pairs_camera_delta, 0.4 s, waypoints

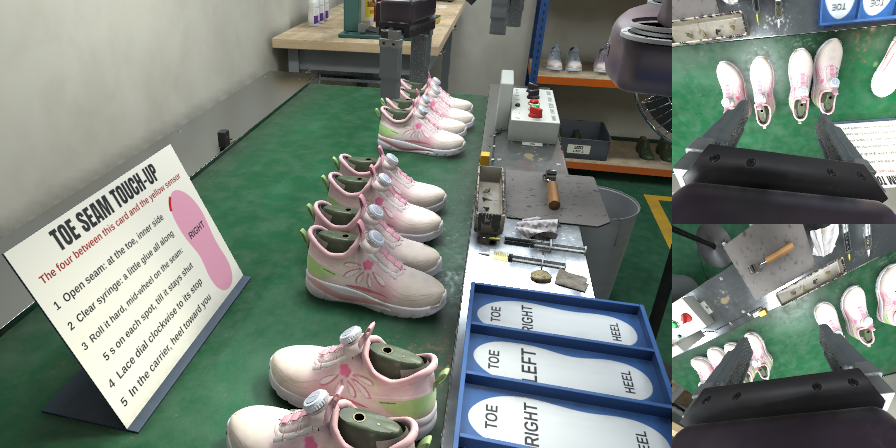R 322 -379 1114, 0 89 46, -50 40 -77, 94. L 106 -217 899, 0 89 46, -50 40 -77, 94. Base. Camera 512, 0 -89 -46

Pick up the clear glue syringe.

R: position x=+1 y=-1 z=+2 rotation rx=-0.2 ry=+0.0 rz=+0.0 | L: position x=+1 y=-2 z=+2 rotation rx=-0.2 ry=+0.0 rz=+0.0 | base forward=-27 left=+40 turn_left=+5.5
